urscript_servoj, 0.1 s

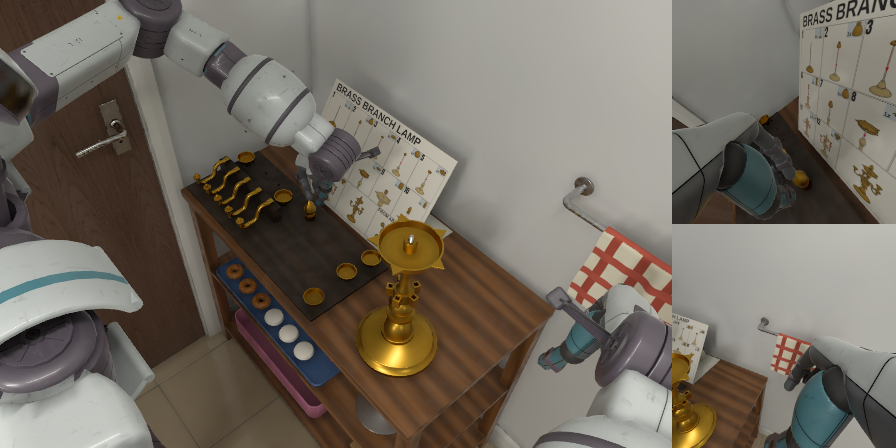R joints 95 96 -76 111 102 -54 19, 565 -505 444, 0 36 -93, 100 2 1, 43, tips 21 15 153, 22 101 155, 9 55 93. L joints 103 28 -118 95 68 -94 153, 680 173 133, 0 0 -100, -16 -99 0, 7, tips 21 -44 153, 34 -71 155, 9 -72 155. Torso joints 539. Base. Camera 61 -608 1117, 44 51 -74, 76 -65 0
servoj([1.6603, 1.6703, -1.3221, 1.9429, 1.7745, -0.9403, 0.3298]) # right
rq_move(163) # right
set_thumb([0.021, 0.015, 0.153]) # right
set_index([0.022, 0.101, 0.155]) # right
set_middle([0.009, 0.055, 0.093]) # right
servoj([1.7921, 0.4877, -2.0663, 1.6634, 1.1920, -1.6478, 2.6738]) # left
rq_move(240) # left
set_thumb([0.021, -0.044, 0.153]) # left
set_index([0.034, -0.071, 0.155]) # left
set_middle([0.009, -0.072, 0.155]) # left
set_torso([0.539])
set_base([0.000, 0.000, 0.0000])

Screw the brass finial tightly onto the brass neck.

servoj([1.6603, 1.6708, -1.3222, 1.9425, 1.7753, -0.9401, 0.3288]) # right
rq_move(165) # right
set_thumb([0.022, 0.015, 0.153]) # right
set_index([0.022, 0.102, 0.155]) # right
set_middle([0.009, 0.055, 0.092]) # right
servoj([1.7835, 0.4993, -2.0701, 1.6561, 1.1791, -1.6368, 2.6675]) # left
rq_move(233) # left
set_thumb([0.021, -0.043, 0.153]) # left
set_index([0.034, -0.073, 0.155]) # left
set_middle([0.009, -0.074, 0.155]) # left
set_base([0.000, 0.000, 0.0001])
